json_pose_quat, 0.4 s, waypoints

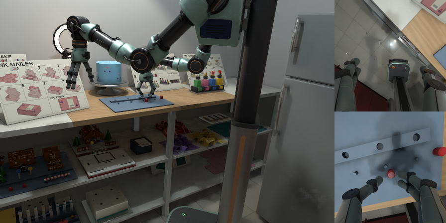R 489 -315 55, -2 -2 -100, -77 -64 3, 31, tips 0 -25 145, 12 24 146, -12 24 147. L 590 197 220, 0 0 -100, 0 -100 0, 126, tips 0 75 145, 12 -74 147, -12 -74 147. Base. Camera -61 1104 466, 26 -91 -32, -95 -29 6
{"right": {"position": [0.489, -0.315, 0.055], "rotation": [0.014, 0.905, -0.426, -0.007], "gripper": 0.031, "thumb": [0.000, -0.025, 0.145], "index": [0.012, 0.024, 0.146], "middle": [-0.012, 0.024, 0.147]}, "left": {"position": [0.590, 0.197, 0.220], "rotation": [0.000, -1.000, 0.000, 0.001], "gripper": 0.126, "thumb": [0.000, 0.075, 0.145], "index": [0.012, -0.074, 0.147], "middle": [-0.012, -0.074, 0.147]}, "base": [0.000, 0.000, 0.000]}

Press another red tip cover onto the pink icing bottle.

{"right": {"position": [0.487, -0.316, 0.029], "rotation": [0.020, 0.905, -0.426, -0.009], "gripper": 0.032}}
